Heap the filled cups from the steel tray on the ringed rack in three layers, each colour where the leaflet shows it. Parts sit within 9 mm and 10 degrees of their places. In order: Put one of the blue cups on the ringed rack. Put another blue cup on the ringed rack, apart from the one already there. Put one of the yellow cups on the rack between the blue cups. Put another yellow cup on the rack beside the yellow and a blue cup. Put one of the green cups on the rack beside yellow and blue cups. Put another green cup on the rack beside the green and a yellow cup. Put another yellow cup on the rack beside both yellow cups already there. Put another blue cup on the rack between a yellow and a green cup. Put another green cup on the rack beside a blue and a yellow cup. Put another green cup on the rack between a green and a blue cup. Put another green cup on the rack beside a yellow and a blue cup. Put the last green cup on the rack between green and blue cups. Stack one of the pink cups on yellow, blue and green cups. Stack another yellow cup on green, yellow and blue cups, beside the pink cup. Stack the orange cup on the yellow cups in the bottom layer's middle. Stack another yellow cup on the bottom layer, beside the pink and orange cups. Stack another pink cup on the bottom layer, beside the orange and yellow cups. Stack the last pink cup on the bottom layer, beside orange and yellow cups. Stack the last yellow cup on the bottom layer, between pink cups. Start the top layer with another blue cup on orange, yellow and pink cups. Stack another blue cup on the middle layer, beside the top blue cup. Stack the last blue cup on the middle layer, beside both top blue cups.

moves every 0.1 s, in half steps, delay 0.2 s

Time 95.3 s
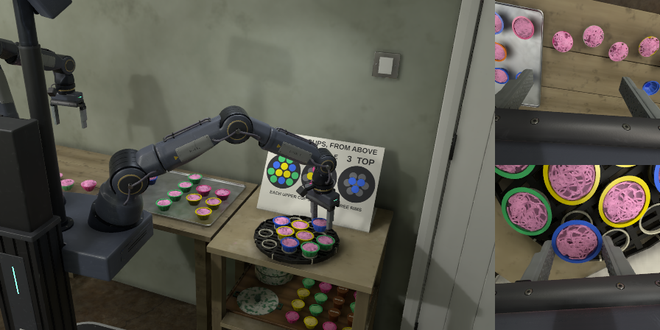C523 R565703603506600505439500579059e492610586 L334650690500600500405500530110e298564626

R497512500500502500510
R497504500500502500506
hold
hold
hold
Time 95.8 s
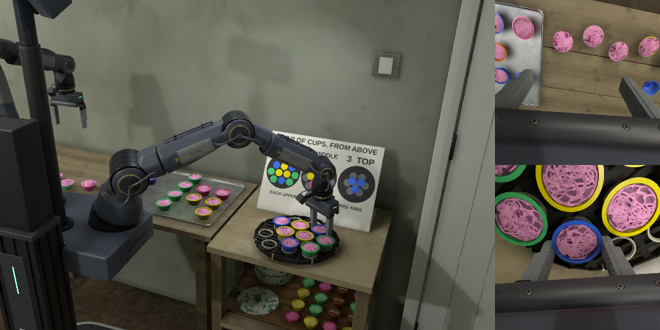C523 R565708603507600505440500580059e493613587 L334650690500600500405500530110e298564626

hold
hold
hold
R498480499
R496462499500500500508
R483446507500498500500
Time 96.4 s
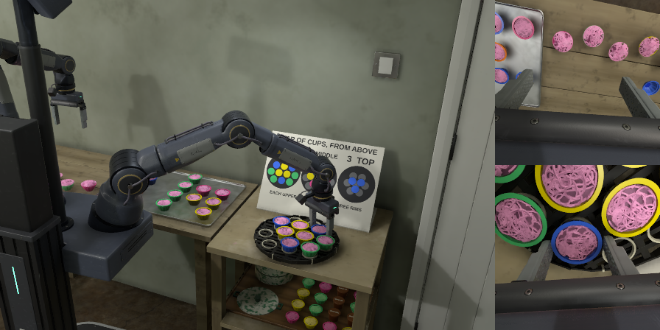C523 R565707603506600505440500580065e493612587 L334650690500600500405500530110e298564626

R464442517
R437450530501494498500
R412468540501492498500
R400484548501490498500
R397492551500490500500
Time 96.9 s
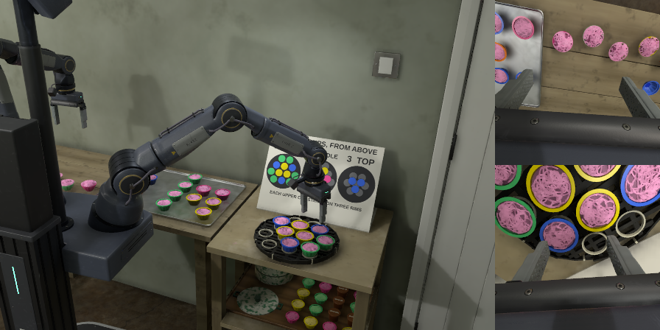C523 R555696608507600506437500578073e487600587 L334650690500600500405500530110e298564626

R398498549500488500500
R398498549501488498500
R398498549501486498500
R396498550503486500500
R397500551503484500500
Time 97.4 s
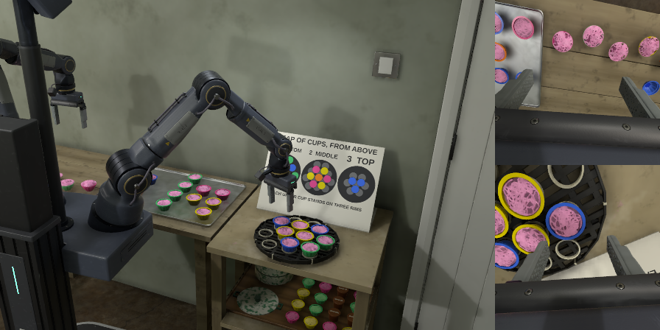C523 R526695623508599508429500570073e472582590 L334650690500600500405500530110e298564626

R400500548501484498500
R400500548501484498500
R400498548503486500500
R398498549503484500500
R400500551501484498500
